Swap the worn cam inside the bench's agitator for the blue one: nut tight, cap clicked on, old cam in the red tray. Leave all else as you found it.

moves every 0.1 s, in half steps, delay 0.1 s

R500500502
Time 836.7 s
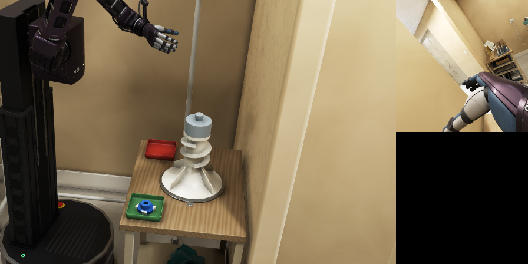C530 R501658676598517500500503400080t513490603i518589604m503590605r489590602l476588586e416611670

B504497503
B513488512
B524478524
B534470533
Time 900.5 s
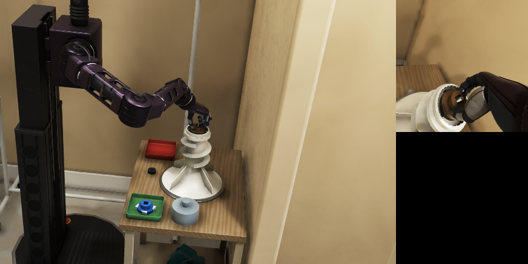C530 R528739671506600503591493541031t513518604i520562605m505562605r492534552l483533547e475690599

hold
Rt502519495i498490498r500500498l500500498
R498492502
R498482502
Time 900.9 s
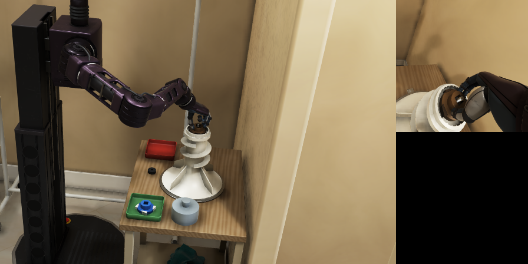C530 R528739671506600503591493541031t512518604i520562605m506561605r492534550l482533544e475690599

R498468502r500501498l500501499
R498456504
R500444504e504466498
R493444509502496498500e502466498
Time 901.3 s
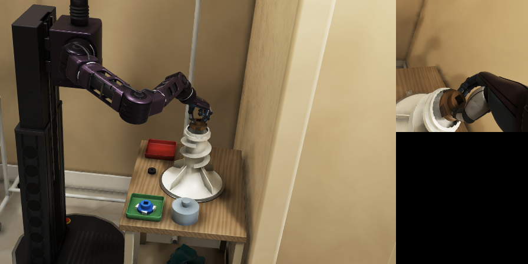C530 R528732671506600503591493541031t512518604i520562605m506561605r492534548l482534543e475687599

R484452521505490494500
R472468538509480489500
R463488555514470481500
R453504568516462477500r500501499l500501500
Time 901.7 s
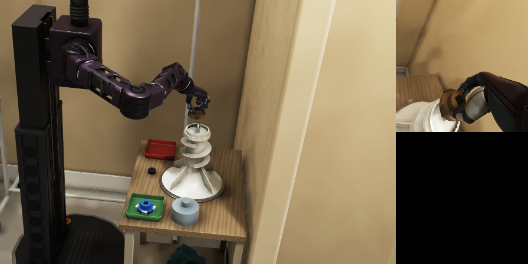C530 R525723677512599509586486550031t512518604i520562605m506561605r492534548l482534543e475682598

R447510575518458476500
R446514577518458478500
R449522575516460481500
R453534572513464487500
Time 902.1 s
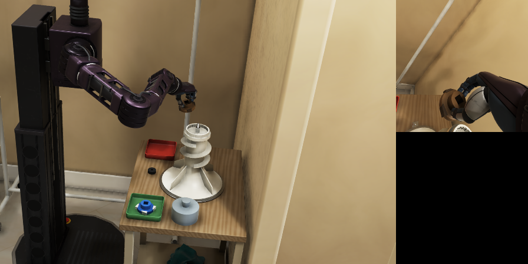C530 R515726692522594526564466569031t512518604i520562605m506561605r492535547l482535543e474690599

R455550572509466493500
R455564572504466496500
R455572574500468498500
R455574572500468500500
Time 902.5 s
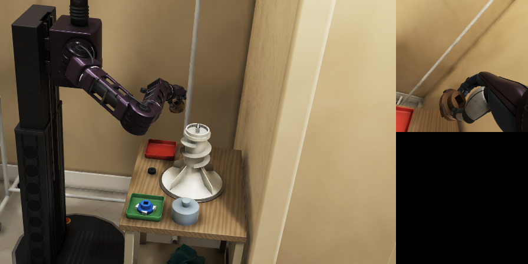C530 R505737707519591536544459580031t512518604i520562605m506561605r492535547l482535543e477700605

R455572570500470500500
R460576562498472502500
R467586553494478501500
R480594536490486503500
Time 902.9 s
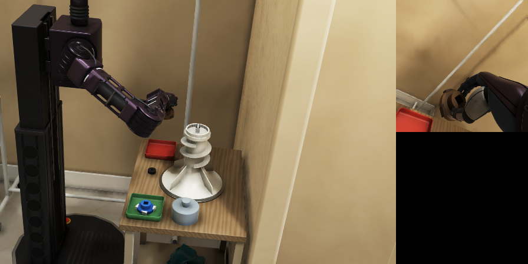C530 R497753721511592538526460588031t512518604i520562605m506561605r492535547l482535543e481708617

R488602519483494504500
R497602508482498504500
R498604504480500504500
R500588502482500504500
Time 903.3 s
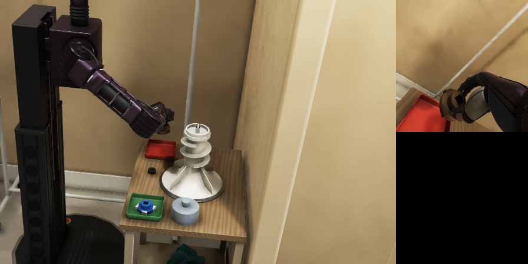C530 R495774724507596528523471593031t512518604i520562605m506561605r492535547l482535543e482715626

R500562502488500503500
R500534502494500501500
hold
hold
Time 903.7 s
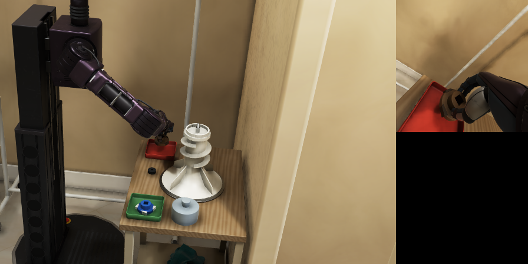C530 R494786724505598521523479595031t512518604i520562605m506561605r492535547l482535543e482718633

hold
hold
R500506502496500500500
R500516502490500501500
R500530504483500504500e517488534
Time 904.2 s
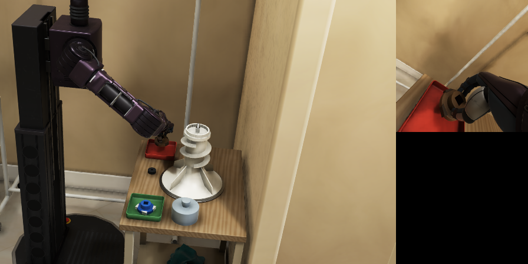C530 R495787724505598519523480595031t512518604i520562605m506561605r492535547l482535543e482718633

R500538504482500504500e518488542
R500538504486500503500
R500534502490500503500
R500524502
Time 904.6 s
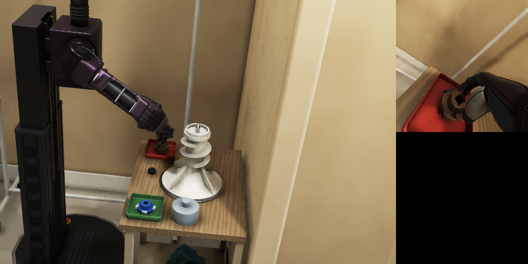C530 R495794724502600508524491597031t512518604i520562605m506561605r492535547l482535543e485717640

R500512502t502514497i500492498m499494498r500501500
R498506502t501505499i500497499m500498499r500501500
Rt500499500i500501500m500501500r500499500
Rt500497500i499503500m501503500r500499500
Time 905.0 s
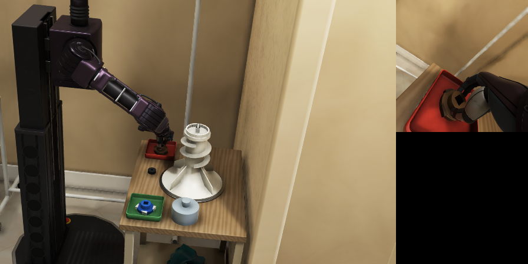C530 R495797724501600507524493597032t513517604i520563605m505562605r492536547l482535543e484718643

Rt500495500i499505500m500505500
Rt500492500i500507500m500507500r500500503l500499503
Rt500494500i500504500m500505500r500499503
Rt500497500r500499506l500499503
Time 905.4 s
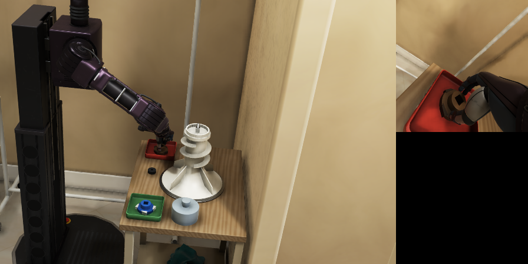C530 R495797724501600507524493597045t512511604i520569605m506568605r492535549l482535545e484718643

hold
Rr500500502l501498503
Rr500500502
hold
Rl500500501
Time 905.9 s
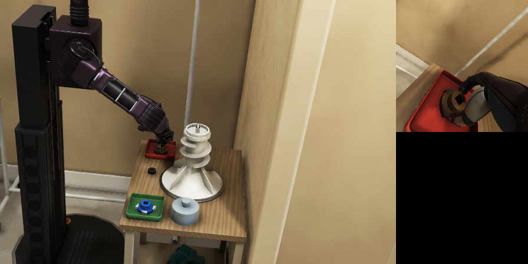C530 R495797724501600507524493597047t512509604i519569605m506569605r492534554l482532549e484718643

Rr499500501
Rl500500501
Rr500500501
R500490500
R498478500
R496462496502500498500
R495450487504500498500t500499500i500501500m500501500
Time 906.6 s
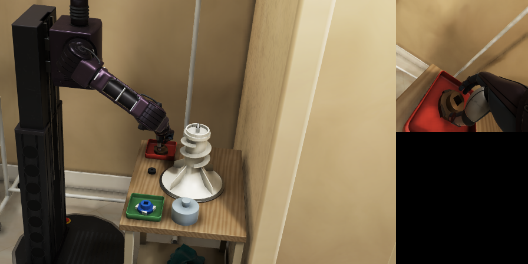C530 R495795724501600507524493597047t512509604i519569605m506569605r492534555l482532550e485717642

R489446465514502497500
R482448438523502494500
R476456413529504491500
R475466401531508491500e407524364
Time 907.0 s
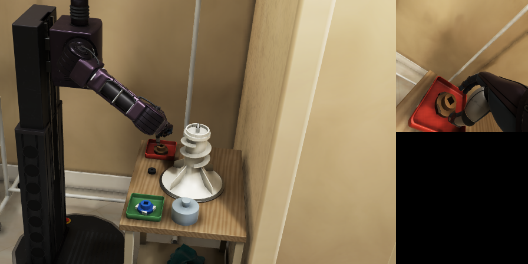C530 R493784717504599516525484596049t512509604i520570605m506570605r492534555l482532550e482715628

R478478393527516493500e384528372
R484486390519524494500e372524389
R489494388513530495500e366516409
R491498387508536497500e361510424
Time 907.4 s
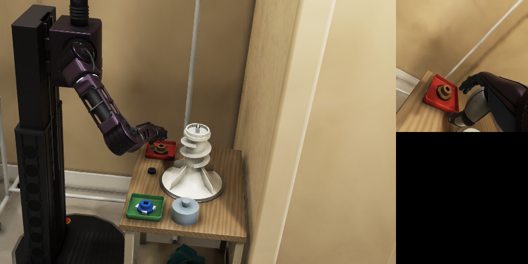C530 R489778697512594533533465588049t512509604i520570605m506570605r492534555l482532550e461720603

R491500385504538496500e361504440
R491500387502540498500e366500455
R493502387500542502500e370496469
R493504387496546504500e379494482
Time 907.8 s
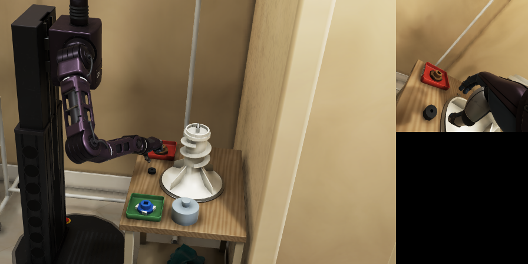C530 R488778673523592532553461575049t512509604i520570605m506570605r492534555l482532550e434721590

R495506389493546505500e388496495
R494508393493546505500
R494512393493548509500
R494516397491548513500
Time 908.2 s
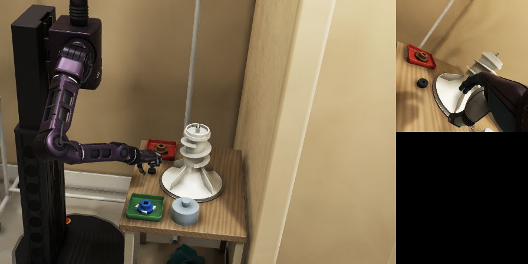C530 R487778650528594522575465555049t512508604i520570605m506570605r492534555l482532550e411719587

R495522401490546519500
R498526411490542521500
R500522434492532517500
R500516458495522512500
